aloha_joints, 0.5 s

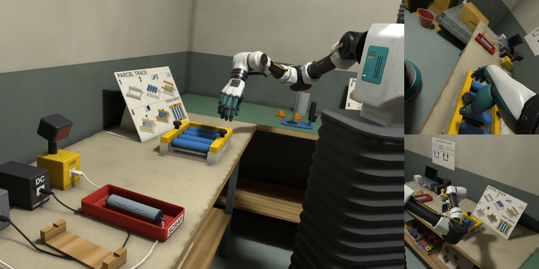R joints 1 60 123 80 -73 -26, 394 -305 162, 1 0 -100, 57 82 0, 82, tips 15 -2 124, 21 95 125, 4 95 125, -13 97 122, -28 97 106. Torso joints 421. Base. Camera 829 902 479, -24 -92 -30, -97 22 10
[0.019, 1.053, 2.154, 1.402, -1.271, -0.449, 0.86, 0.015, -0.002, 0.124, 0.021, 0.095, 0.125, 0.004, 0.095, 0.125, -0.013, 0.097, 0.122, -0.028, 0.097, 0.106, 0.421, 0.000, 0.000, 0.000]

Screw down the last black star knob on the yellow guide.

[0.027, 1.049, 2.153, 1.407, -1.283, -0.454, 0.86, 0.014, -0.003, 0.124, 0.021, 0.096, 0.125, 0.004, 0.095, 0.125, -0.013, 0.096, 0.121, -0.027, 0.097, 0.106, 0.421, 0.000, 0.000, 0.000]
